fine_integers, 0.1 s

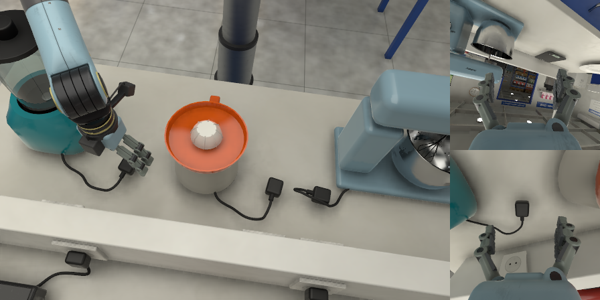R 310 -591 99, -1 6 -100, 85 53 3, 104. L 591 257 229, 68 -48 -55, 43 87 -22, 104. Camera 705 -648 739, -38 34 -86, 61 79 5
30976,-59148,9905,-15080,-27100,-805,10400,59141,25661,22850,3704,21650,-5064,10398

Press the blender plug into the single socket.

29588,-58044,7265,-15574,-26299,-689,10400,59162,25663,22833,3705,21643,-5073,10400
